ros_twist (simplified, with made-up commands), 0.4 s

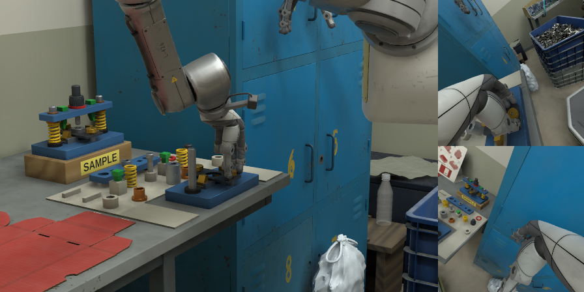R 288 -454 312, -11 12 -99, 94 -31 -14, 104, tips 9 -10 133, 25 112 135, 7 113 135, -11 113 131. L 393 -88 51, -2 0 -100, 3 100 0, 32, tips 15 -26 134, 26 -75 135, 7 -75 135, -11 -44 71. Camera 88 1317 466, 22 -94 -25, -97 -23 -1

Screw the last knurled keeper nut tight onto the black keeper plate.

right_twist: {linear: {x: 0.001, y: 0.000, z: 0.000}, angular: {x: 0.00, y: 0.00, z: 0.00}}
right_gripper: {position: 0.104}
right_thumb: {thumb_x: 0.000, thumb_y: 0.000, thumb_z: 0.000}
right_index: {index_x: 0.000, index_y: 0.000, index_z: 0.000}
right_middle: {middle_x: 0.000, middle_y: 0.000, middle_z: 0.000}
right_ring: {ring_x: 0.000, ring_y: 0.000, ring_z: 0.000}
left_twist: {linear: {x: 0.008, y: 0.001, z: 0.003}, angular: {x: -0.01, y: -0.01, z: 2.06}}
left_gripper: {position: 0.033}
left_thumb: {thumb_x: 0.000, thumb_y: 0.000, thumb_z: 0.000}
left_index: {index_x: 0.000, index_y: 0.000, index_z: 0.000}
left_middle: {middle_x: 0.000, middle_y: 0.000, middle_z: 0.000}
left_ring: {ring_x: 0.000, ring_y: 0.000, ring_z: 0.000}
